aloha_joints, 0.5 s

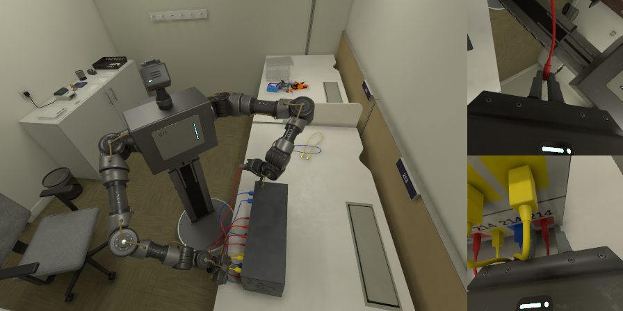R joints 62 21 -107 74 -8 -15 -101, 625 -43 43, 49 54 -69, 74 -67 0, 34. L joints 97 41 -120 117 -62 55 -60, 273 228 287, -83 -29 -48, -25 -56 79, 12. Torso joints 808. Base. Camera 924 -139 1127, -63 31 -71, 52 85 -9
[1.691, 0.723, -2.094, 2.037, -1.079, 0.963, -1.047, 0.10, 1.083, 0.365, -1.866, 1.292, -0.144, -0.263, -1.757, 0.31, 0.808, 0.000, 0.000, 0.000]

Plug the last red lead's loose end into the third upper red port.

[1.691, 0.722, -2.094, 2.036, -1.079, 0.963, -1.048, 0.00, 1.081, 0.366, -1.864, 1.296, -0.145, -0.274, -1.753, 0.31, 0.808, 0.000, 0.000, -0.002]
